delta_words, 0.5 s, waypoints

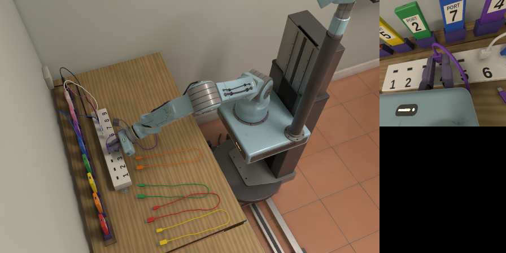R -319 1232 813, -87 35 -35, -37 1 93, 15. Base. Camera 1303, 0 80 60, 100 0 0

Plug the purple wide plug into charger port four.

R down 12 close 15 B500500500
